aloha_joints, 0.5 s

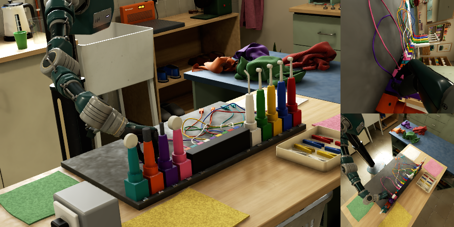R joints 36 50 -10 35 96 -65 -133, 589 -559 61, 56 -22 -80, 36 93 -1, 0, tips 18 36 124, 17 57 126, 7 45 62, -10 42 56, -22 42 51. Torso joints 783. Base. Camera 1259 -1778 710, -42 84 -34, 91 42 -8
[0.625, 0.870, -0.175, 0.603, 1.680, -1.131, -2.324, 0.00, 0.018, 0.036, 0.124, 0.017, 0.057, 0.126, 0.007, 0.045, 0.062, -0.010, 0.042, 0.056, -0.022, 0.042, 0.051, 0.783, 0.000, 0.000, 0.000]

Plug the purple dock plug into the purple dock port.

[0.660, 0.860, -0.181, 0.558, 1.673, -1.132, -2.352, 0.00, 0.018, 0.068, 0.108, 0.024, 0.022, 0.105, 0.007, 0.045, 0.062, -0.011, 0.042, 0.056, -0.021, 0.042, 0.051, 0.783, 0.000, 0.000, 0.000]
